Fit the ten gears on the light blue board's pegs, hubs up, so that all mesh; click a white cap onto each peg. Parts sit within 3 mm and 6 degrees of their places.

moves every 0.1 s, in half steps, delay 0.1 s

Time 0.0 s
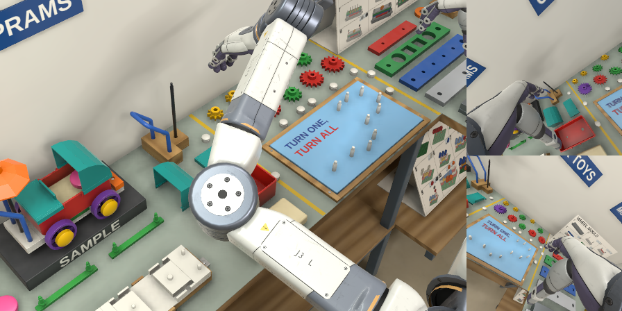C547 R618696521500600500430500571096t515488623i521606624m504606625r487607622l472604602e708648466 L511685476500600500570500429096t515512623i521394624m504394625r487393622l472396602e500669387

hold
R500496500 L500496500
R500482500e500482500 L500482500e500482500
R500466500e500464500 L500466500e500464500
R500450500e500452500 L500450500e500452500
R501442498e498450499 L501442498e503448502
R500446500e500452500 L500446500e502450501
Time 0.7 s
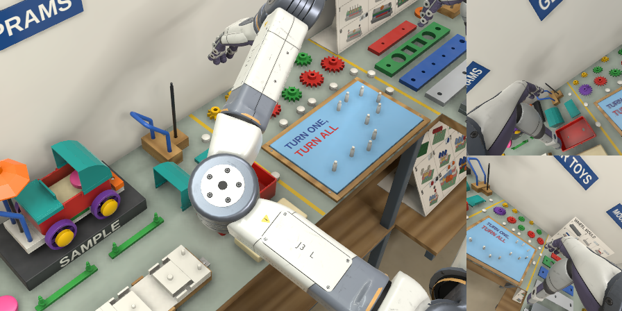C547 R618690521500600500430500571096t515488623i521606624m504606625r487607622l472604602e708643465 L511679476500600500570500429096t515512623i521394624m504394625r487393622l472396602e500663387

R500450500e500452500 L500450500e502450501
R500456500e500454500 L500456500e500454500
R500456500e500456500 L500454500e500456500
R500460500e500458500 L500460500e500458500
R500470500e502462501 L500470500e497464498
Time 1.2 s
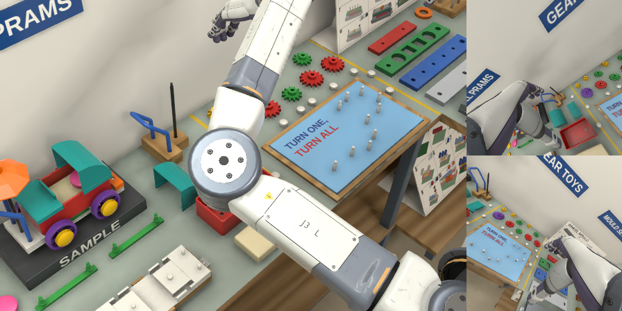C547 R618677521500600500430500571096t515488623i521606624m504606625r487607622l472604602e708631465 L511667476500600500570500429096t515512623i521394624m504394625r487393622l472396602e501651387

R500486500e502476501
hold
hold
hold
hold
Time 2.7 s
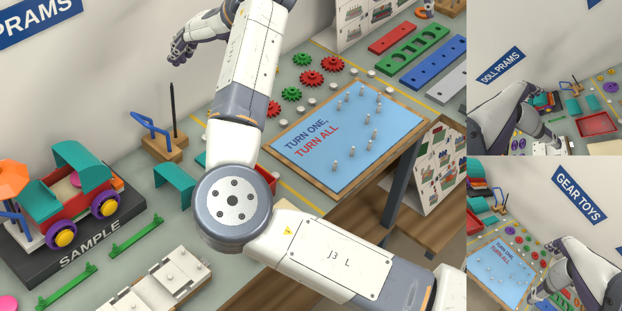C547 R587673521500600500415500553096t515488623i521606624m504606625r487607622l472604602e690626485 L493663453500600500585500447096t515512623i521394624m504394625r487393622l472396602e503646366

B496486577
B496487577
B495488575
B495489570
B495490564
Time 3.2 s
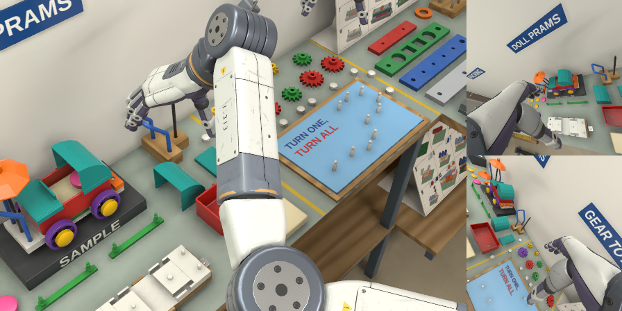C547 R551673509501600500404501527096t515488623i521606624m504606625r487607622l472604602e660626504 L480663418500600500596500473096t515512623i521394624m504394625r487393622l472396602e514646337

B495492555
B496494545
B497496534
B498498522
hold
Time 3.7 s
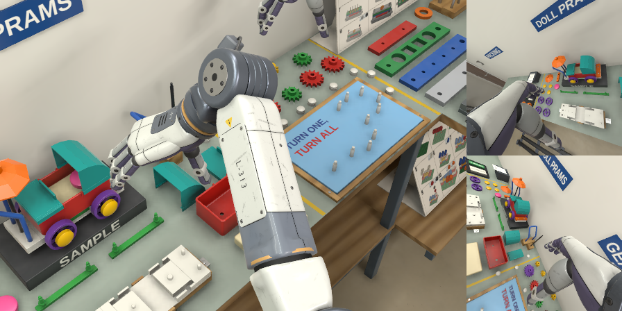C547 R532673496500600500400500510096t515488623i521606624m504606625r487607622l472604602e638626511 L478663394500600500600500490096t515512623i521394624m504394625r487393622l472396602e526646319

hold
hold
Rm500499500 B500500501
Ri498500500m500488501r500494501l500499500
Ri496500500m500457488r500467498l502482507
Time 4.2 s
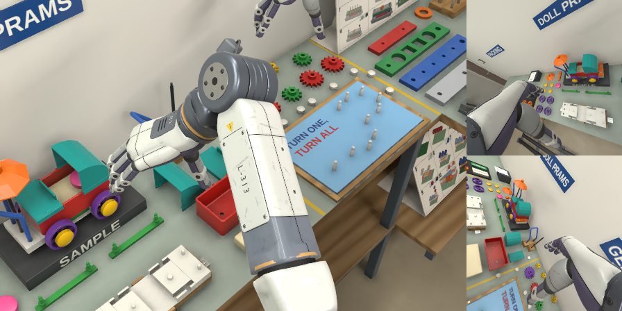C547 R531673496500600500400500509096t515488623i521606624m504605625r487606622l472604602e636626511 L478663393500600500600500491096t515512623i521394624m504394625r487393622l472396602e528646317

Ri495500500m502443464r502439474l505451500
Rm502458455r502446453l507438474
Ri498500500m502482467r504472453l505458454
Rr502494474l503485462
Rm500498493r500499492l500501482
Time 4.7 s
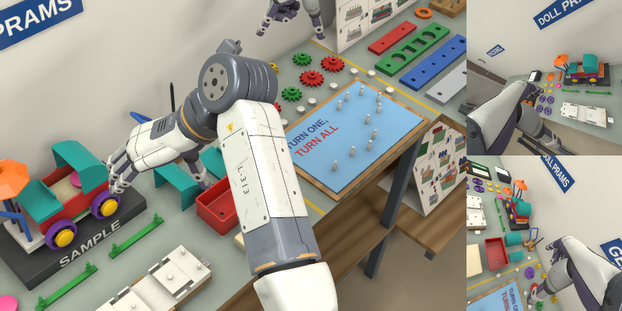C547 R531673495500600500400500509072t515488623i516605624m506545580r490540574l478538571e636626511 L478663392500600500600500491096t515512623i521394624m504394625r487393622l472396602e528646317

Rr500500494l501501494
Rm500500497l501501497
R498502499500498500500r500500498
R496504499502496501500r500500499l500500499e495512506
R491508498502492501500e490524513
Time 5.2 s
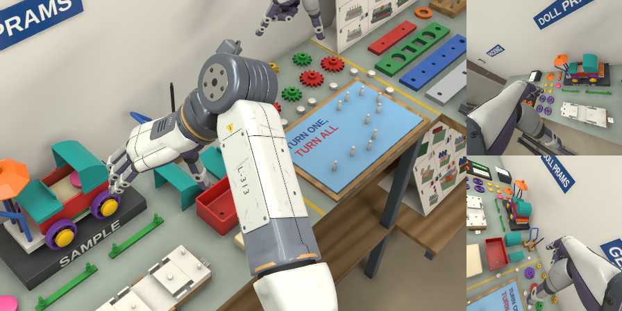C547 R531674495500600500400500508072t515488623i515606624m506544575r490540567l479539560e636626511 L478663392500600500600500491096t515512623i521394624m504394625r487393622l472396602e528646317

R487512497504490501500e485538519
R483516496504488501500e480548522
R480518497505486504500e477560525
R478520498505484507500e473570524
R477522500507484508500e473582524
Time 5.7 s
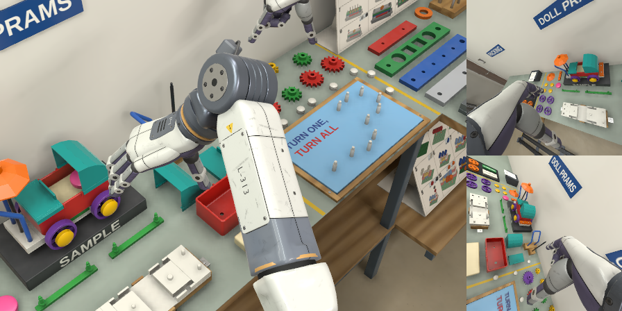C547 R527677495498600503400498498072t515488623i515606624m506544575r490540566l479539560e632636516 L478663392500600500600500491096t515512623i521394624m504394625r487393622l472396602e528646317

R475524503507484508500e468590521
R475526506507486508500e471602518
R476530511505488509500e466610511
R478532515505492509500e472614503
R481538521504496508500e474620494
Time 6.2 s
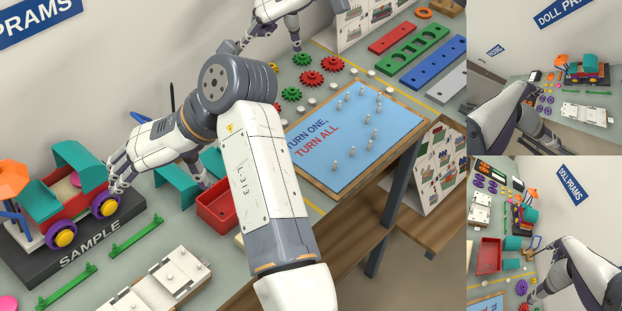C547 R520683496490599508401491486072t515488623i515606624m506544575r490540566l479539560e625659520 L478663392500600500600500491096t515512623i521394624m504394625r487393622l472396602e528647317

R486544527504500508500e478624485
R492550532502502507500e479624475
R499556537501506506500e482622465
R504564539499508502500e488618457
R511570537498512499500e490610451
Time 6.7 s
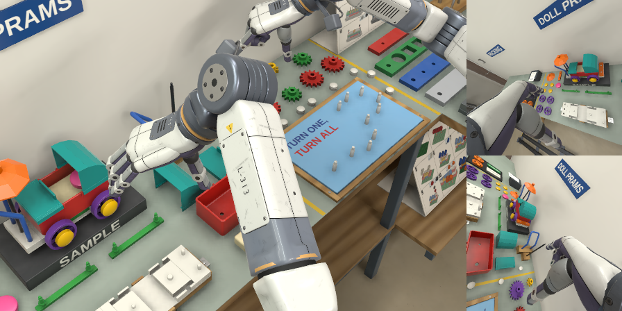C547 R518695504484598509402485487072t515488623i515606624m506544575r490540566l479539560e619690516 L478663392500600500600500491096t515512623i521394624m504394625r487393622l472396602e528646317

R518576535497514495500e492604445
R525580533495514493500e496596441
R530584529493514492500e500586439
R534582525493514489500e503576438
R535578517493514489500e503564441
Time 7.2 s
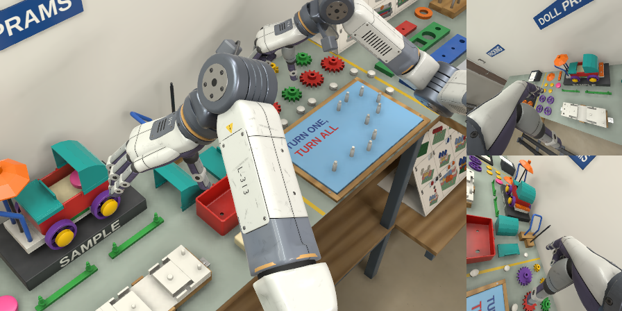C547 R523715512489599506401489499072t515488623i515606624m506544575r490540566l479539560e618715502 L478663392500600500600500491096t515512623i521394624m504394625r487393622l472396602e528646317

R534570512493512489500e502554446
R532564508493510489500e503544454
R529552505495508491500e503534461
R522540502496506492500e502524471
R514526501e501514480
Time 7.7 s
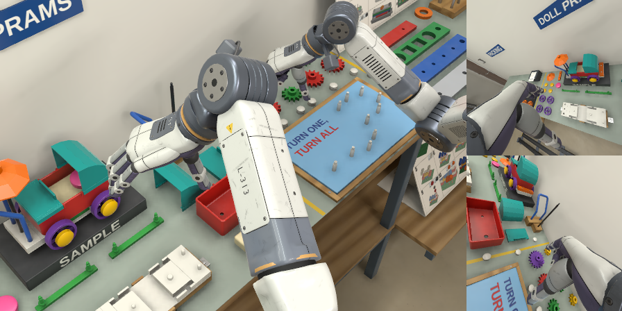C547 R532731514498600501400498508072t515488623i515606624m506544575r490540566l479539560e619728489 L478663392500600500600500491096t515512623i521394624m504394625r487393622l472396602e528646317

R507514501e500508490
R503504500500500497500e500502497
hold
R500500500500500500500
hold
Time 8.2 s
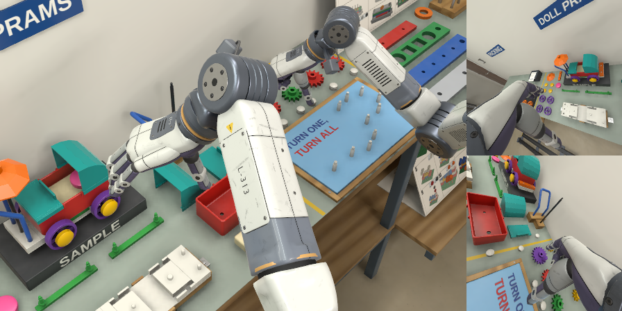C547 R533733514500600500400500509072t515488623i515606624m506544575r490540566l479539560e619730487 L478663392500600500600500491096t515512623i521394624m504394625r487393622l472396602e528646317

R499500502t500504501i500496501
R489504504t500505501
R477508510i500495501
R461516517t500506501i500493501
R449524523t500517503i500482503m500500497r500500498l500500498
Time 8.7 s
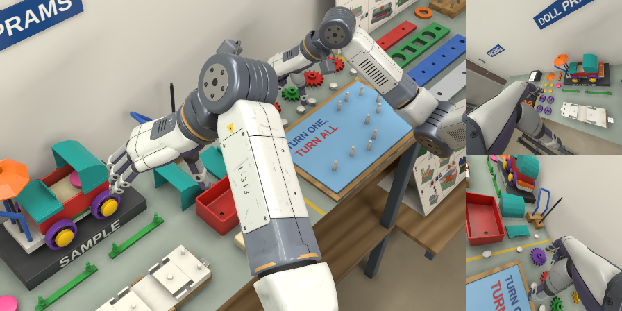C547 R531734516500600500400500509064t515493624i515600625m506544575r490540566l479539560e618730487 L478663392500600500600500491096t515512623i521394624m504394625r487393622l472396602e528646317

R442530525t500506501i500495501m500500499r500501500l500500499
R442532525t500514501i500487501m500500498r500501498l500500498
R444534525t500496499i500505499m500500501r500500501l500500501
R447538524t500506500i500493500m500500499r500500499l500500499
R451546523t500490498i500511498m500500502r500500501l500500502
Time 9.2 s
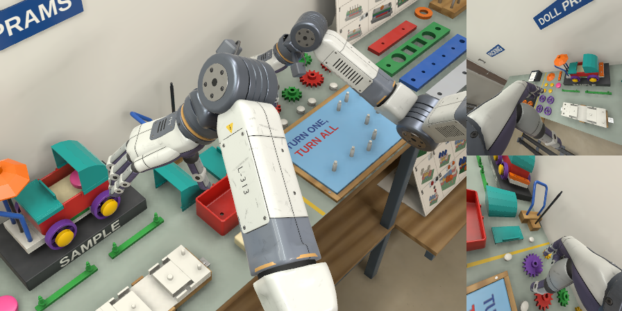C547 R517742522500600500400500509046t515505626i515588627m506544573r490540565l478539558e608727489 L478663392500600500600500491096t515512623i521394624m504394625r487393622l472396602e528646317

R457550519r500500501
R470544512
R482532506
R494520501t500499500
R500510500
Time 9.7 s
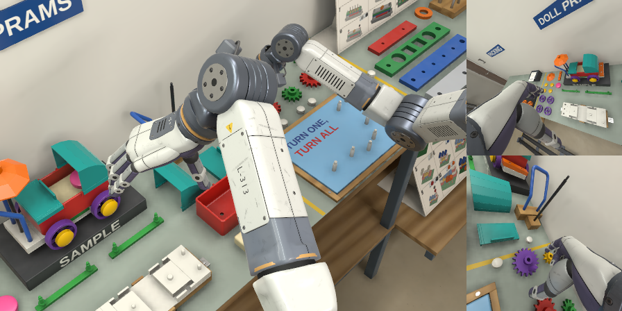C547 R509752525500600500400500509058t515497624i515597625m506544575r490540566l478539560e601726488 L478663392500600500600500491096t515512623i521394624m504394625r487393622l472396602e528646317

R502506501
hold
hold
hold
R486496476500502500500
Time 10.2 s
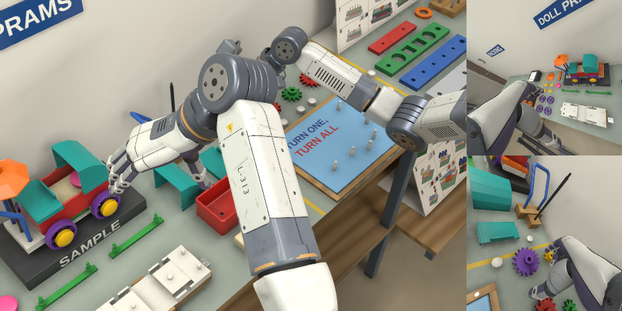C547 R509753525500600500400500509059t515497624i515597625m506544575r490540566l478539560e602726487 L478663392500600500600500491096t515512623i521394624m504394625r487393622l472396602e528646317

R472494455
R474494462500502500500
R488498483
hold
R502500501
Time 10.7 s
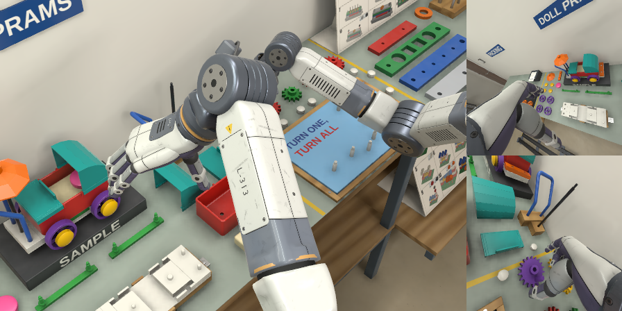C547 R505752519500600500401500510059t515497624i515597625m506544575r490540566l478539560e599727485 L478663392500600500600500491096t515512623i521394624m504394625r487393622l472396602e528646317

hold
hold
hold
R500506500
R500510500
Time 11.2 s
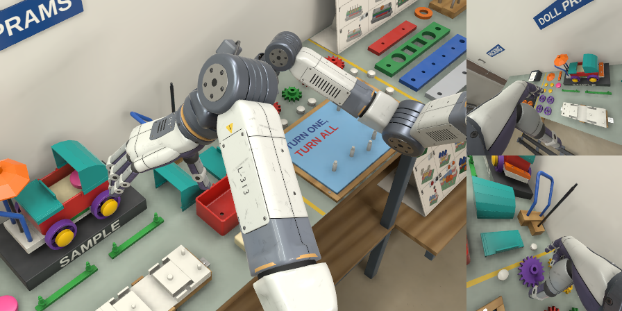C547 R505752519500600500401500510059t515497624i515597625m506544575r490540566l478539560e599727485 L478663392500600500600500491096t515512623i521394624m504394625r487393622l472396602e528646317

R500514500
R500514500
R500514500
R500512500
R500512500
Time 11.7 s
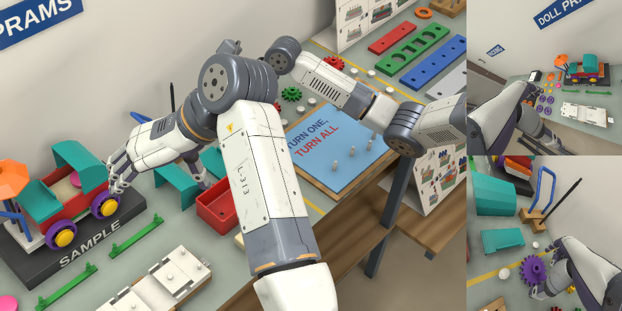C547 R505756519500600500401500510059t515497624i515597625m506544575r490540566l478539560e600728485 L478663392500600500600500491096t515512623i521394624m504394625r487393622l472396602e528646317

R500512500
R500512500
R500512500
R500514500
R500514500
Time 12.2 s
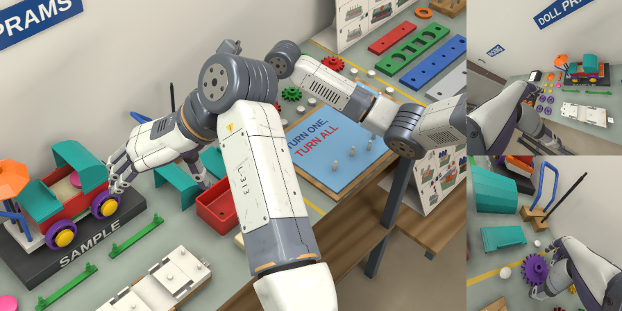C547 R505759519500600500401500510059t515497624i515597625m506544575r490540566l478539560e600729484 L478663392500600500600500491096t515512623i521394624m504394625r487393622l472396602e528646317

R500512500
R500512500
R500512500
R500512500
R500512500
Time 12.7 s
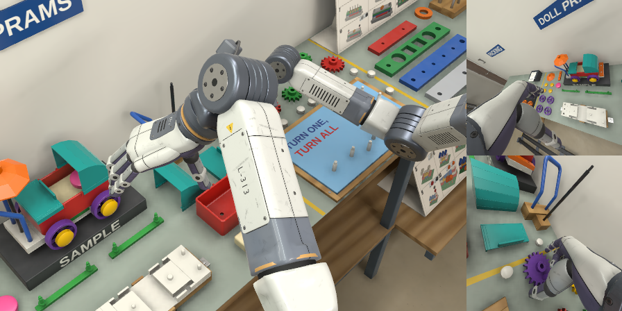C547 R505762519500600500401500510059t515497624i515597625m506544575r490540566l478539560e600729483 L478663392500600500600500491096t515512623i521394624m504394625r487393622l472396602e528646317

R500514500
R500514500
R500512500
R500512500e496504492
R500512500
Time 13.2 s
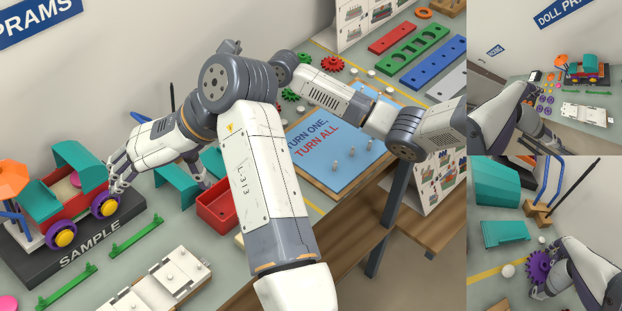C547 R505765519500600500401500510059t515496624i515597625m506544575r490540566l478539560e601730483 L478663392500600500600500491096t515512623i521394624m504394625r487393622l472396602e528646317

R500500500
Rt500501500
Ri500499500
hold
hold
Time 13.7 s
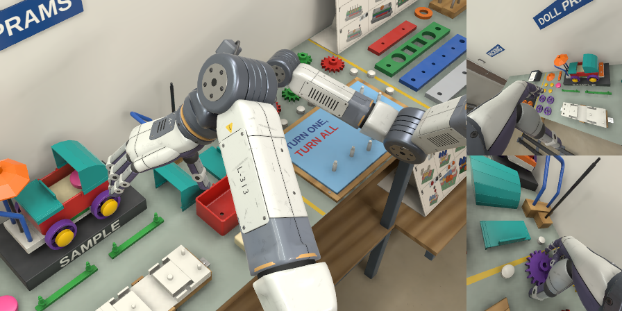C547 R505765519500600500401500510058t515497624i515597625m506544575r490540566l478539560e600730482 L478663392500600500600500491096t515512623i521394624m504394625r487393622l472396602e528646317

hold
Rt500506500i500494500
R497502500
Rt500506500i500494500
Rt500506500i500493500
R498504499t500506500i500493500
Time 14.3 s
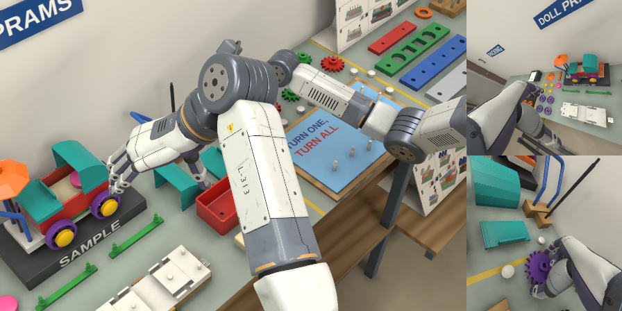C547 R505764519500600500401500510051t515501624i515591625m506544575r490540566l478539560e600730482 L478663392500600500600500491096t515512623i521394624m504394625r487393622l472396602e528646317

Rt500506500i500493500
Rt500504501i500496501
R500504500t500508501i500492501m500500498r500500499l501500498
Rt501513500i501488500m500500497r500500497
R500502500t501513500i501487500m500500497l501500497
R500494500m500500497r500500497
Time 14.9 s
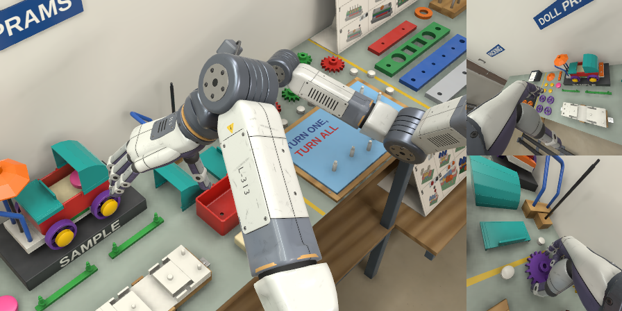C547 R504764519500600500401500510044t515506625i515586625m506544572r490540564l479539558e600730482 L478663392500600500600500491096t515512623i521394624m504394625r487393622l472396602e528646317

R503480500m500500497r500500497l501500497
R508460496m500500497r500500497
R520446491
R545442479m501500497r500500497l500500498
R569444471
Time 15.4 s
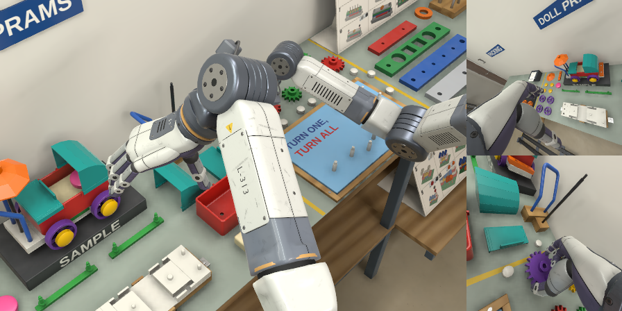C547 R507756518500600500401500510043t515506625i515585626m506544568r490540560l479539555e601730483 L478663392500600500600500491096t515512623i521394624m504394625r487393622l472396602e528646317

R591458463m500500497r500501497l500500498
R603472457
R611486450m500500497l500501499
R611494450m500501498r499501499l500501499
R612500449
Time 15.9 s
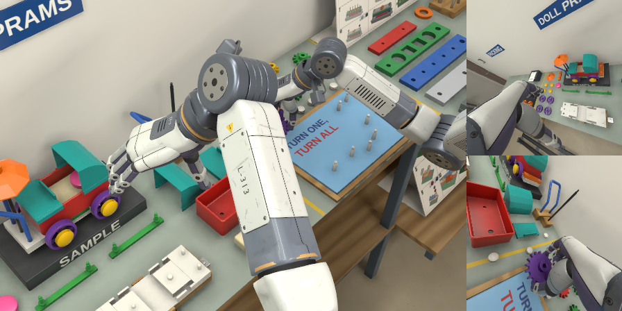C547 R530748508499600501401499510043t515506625i515585626m506544564r491541557l479540552e621734481 L478663392500600500600500491096t515512623i521394624m504394625r487393622l472396602e528646317

R611504450
R599506456r500502499l500501499
R581508465
R551512477
R527516488
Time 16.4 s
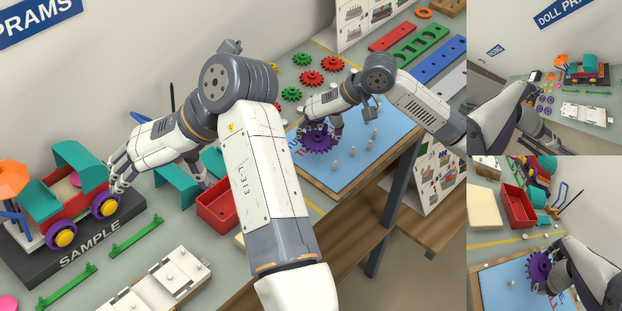C547 R554749497499600500401499510044t515506625i515585626m506545563r490543556l478541551e645736470 L478663392500600500600500491096t515512623i521394624m504394625r487393622l472396602e528646317

R508514496
R503510500
R500506500
hold
hold
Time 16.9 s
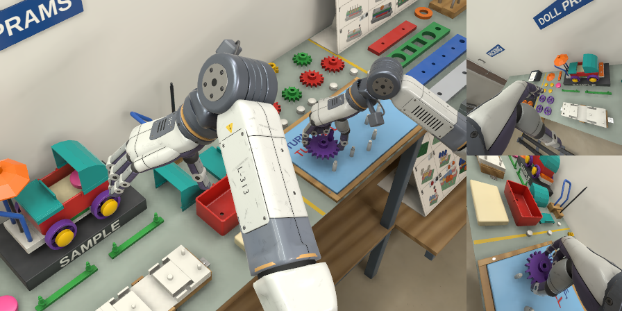C547 R556752496500600500401500510044t515506625i515585626m506545563r490543556l478541551e649736466 L478663392500600500600500491096t515512623i521394624m504394625r487393622l472396602e528646317

R500500500
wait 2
R511500486500498500500
R521500473e518504474
R529500464
R527498463
R524500470
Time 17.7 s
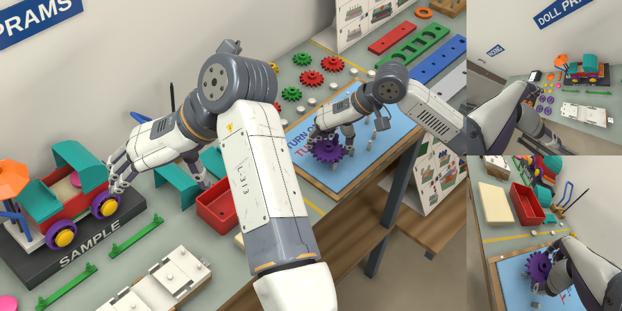C547 R560752492500600500400500509044t515506625i515585626m506545563r490543556l478541551e652737462 L478663392500600500600500491096t515512623i521394624m504394625r487393622l472396602e528646317

R516500480
hold
hold
hold
hold
R498502499
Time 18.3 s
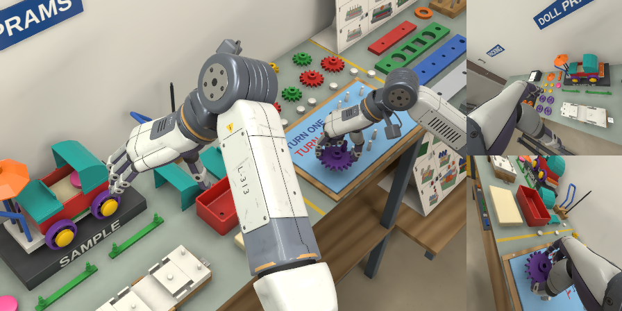C547 R563752488500600500400500509044t515506625i515585626m506545563r490543556l478541551e656736458 L478663392500600500600500491096t515512623i521394624m504394625r487393622l472396602e528646317

R498506499
R500510500
R500512500
R500512500
R500512500
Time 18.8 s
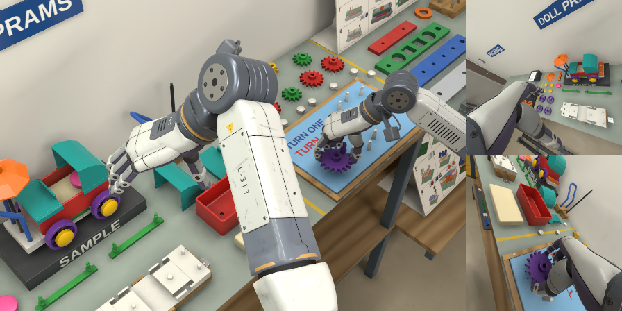C547 R563754488500600500400500509044t515506625i515585626m506545563r490543556l478541551e656736458 L478663392500600500600500491096t515512623i521394624m504394625r487393622l472396602e528646317

R500512500
R501512498
R501512498
R500512500
R500514500
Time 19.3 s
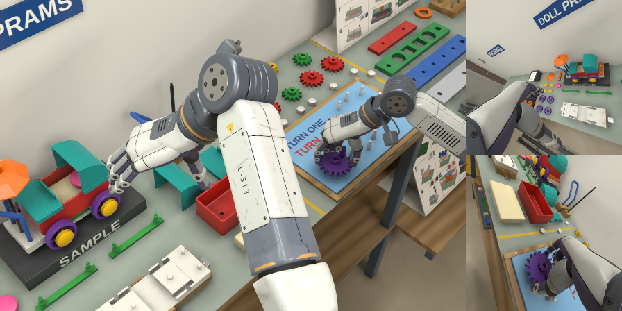C547 R563757487500600500400500509044t515506625i515585626m506545563r490543556l478541551e657736456 L478663392500600500600500491096t515512623i521394624m504394625r487393622l472396602e528646317

R500512500
R500512500
R500512500
R500512500
R500512500
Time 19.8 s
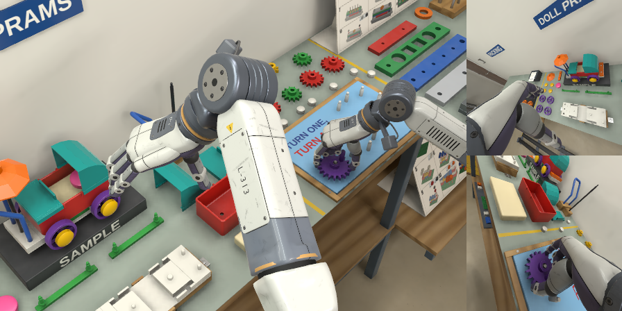C547 R563760487500600500400500509044t515506625i515585626m506545563r490543556l478541551e657737455 L478663392500600500600500491096t515512623i521394624m504394625r487393622l472396602e528646317

hold
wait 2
Rt500506500i500495500
Rt500499500i500499500
R500498500t500498500i500502500
R500496500t500497500i500503500
